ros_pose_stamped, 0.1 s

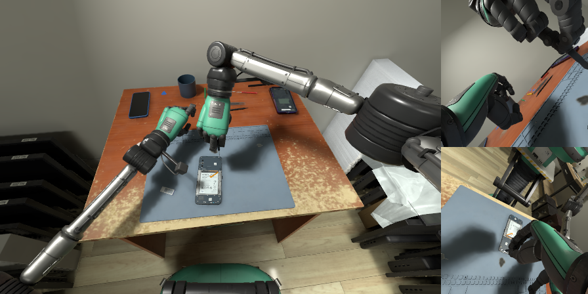R 474 2 849, 12 2 -99, -97 20 -11, 0, tips 13 38 125, 21 48 122, 4 53 122, -9 33 67, -19 34 62. L 590 99 824, 73 -26 -63, -52 38 -76, 10, tips 17 -29 107, 18 -65 108, 6 -43 74, -10 -40 66, -21 -40 60. Base. Head 0 44. Camera 148 0 1258, 60 0 -80, 0 -100 0
right_pose: {position: {x: 0.4739, y: 0.0021, z: 0.8487}, orientation: {x: -0.633, y: 0.772, z: -0.032, w: 0.051}}
right_gripper: {position: 0.0000}
right_thumb: {thumb_x: 0.0133, thumb_y: 0.0377, thumb_z: 0.1246}
right_index: {index_x: 0.0206, index_y: 0.0481, index_z: 0.1224}
right_middle: {middle_x: 0.0042, middle_y: 0.0533, middle_z: 0.1224}
right_ring: {ring_x: -0.0088, ring_y: 0.0327, ring_z: 0.0674}
right_little: {little_x: -0.0193, little_y: 0.0341, little_z: 0.0622}
left_pose: {position: {x: 0.5904, y: 0.0988, z: 0.8239}, orientation: {x: -0.450, y: 0.783, z: -0.326, w: 0.279}}
left_gripper: {position: 0.0104}
left_thumb: {thumb_x: 0.0173, thumb_y: -0.0289, thumb_z: 0.1066}
left_index: {index_x: 0.0177, index_y: -0.0654, index_z: 0.1081}
left_middle: {middle_x: 0.0059, middle_y: -0.0432, middle_z: 0.0739}
left_ring: {ring_x: -0.0097, ring_y: -0.0399, ring_z: 0.0658}
left_little: {little_x: -0.0209, little_y: -0.0395, little_z: 0.0595}
base: {forward: 0.0000, left: 0.0000, turn_left: 0.000}
head: {pan: 0.003, tilt: 0.766}

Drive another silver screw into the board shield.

right_pose: {position: {x: 0.4729, y: 0.0016, z: 0.8493}, orientation: {x: -0.629, y: 0.775, z: -0.017, w: 0.052}}
right_gripper: {position: 0.0004}
right_thumb: {thumb_x: 0.0110, thumb_y: 0.0461, thumb_z: 0.1217}
right_index: {index_x: 0.0203, index_y: 0.0466, index_z: 0.1220}
right_middle: {middle_x: 0.0047, middle_y: 0.0490, middle_z: 0.1203}
right_ring: {ring_x: -0.0090, ring_y: 0.0326, ring_z: 0.0668}
right_little: {little_x: -0.0183, little_y: 0.0342, little_z: 0.0626}
left_gripper: {position: 0.0103}
left_thumb: {thumb_x: 0.0173, thumb_y: -0.0284, thumb_z: 0.1068}
left_index: {index_x: 0.0178, index_y: -0.0647, index_z: 0.1080}
left_middle: {middle_x: 0.0058, middle_y: -0.0433, middle_z: 0.0741}
left_ring: {ring_x: -0.0097, ring_y: -0.0403, ring_z: 0.0651}
left_little: {little_x: -0.0207, little_y: -0.0395, little_z: 0.0597}
base: {forward: 0.0000, left: 0.0001, turn_left: 0.000}
head: {pan: 0.004, tilt: 0.766}
